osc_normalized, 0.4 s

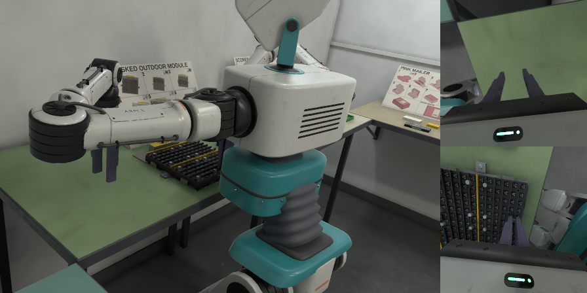R 267 -37 41, 0 0 -100, -99 -14 0, 8. L 300 360 90, 0 0 -100, 99 14 0, 50. Base. Camera -501 755 551, 66 -65 -38, -66 -74 13

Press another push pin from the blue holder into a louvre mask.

[0.000, 0.000, 0.016, -0.005, 0.002, 0.001, 0.64, 0.000, 0.000, 0.000, 0.000, 0.000, 0.000, 0.22, 0.000, 0.000, 0.000]
